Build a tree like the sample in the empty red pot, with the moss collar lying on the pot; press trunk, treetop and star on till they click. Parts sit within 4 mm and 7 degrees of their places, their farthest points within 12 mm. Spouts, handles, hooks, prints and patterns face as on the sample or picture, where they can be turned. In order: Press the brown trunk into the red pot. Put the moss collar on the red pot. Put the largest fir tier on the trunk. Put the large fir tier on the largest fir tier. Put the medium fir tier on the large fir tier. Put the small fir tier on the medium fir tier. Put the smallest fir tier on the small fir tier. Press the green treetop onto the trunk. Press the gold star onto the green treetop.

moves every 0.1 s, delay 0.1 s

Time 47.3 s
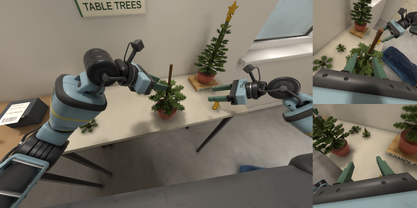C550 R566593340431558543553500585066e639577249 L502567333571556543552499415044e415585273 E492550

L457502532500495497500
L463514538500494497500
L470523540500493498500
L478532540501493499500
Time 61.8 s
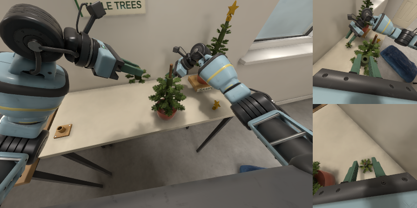C550 R516601379435574515522500597040e580572300 L493546325568560541552500414022e412573278 E492550

L531476506501503499500
L524485505
L514493503
L506498501500501500500
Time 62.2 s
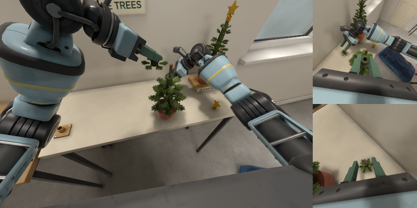C550 R516601379435574515523500597040e580573300 L504539327570560540549500413022e421566284 E492550

hold
L500500500500500500500
hold
hold
L511501505
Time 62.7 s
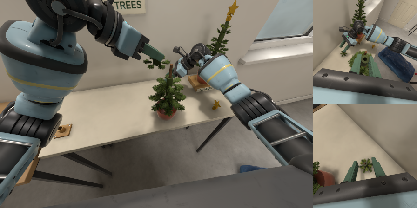C550 R516601379435574515523500597040e580573300 L504539327570560539549500413022e421566284 E492550

L522503510
L528504512
L526504511
L516503507e515500502
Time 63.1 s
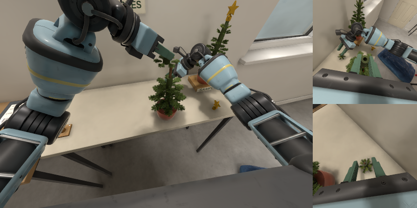C550 R516601379435574515523500597040e580573300 L515540332570560539549500413022e429564286 E492550

L506503503
L501504501
L500506500
L500507499
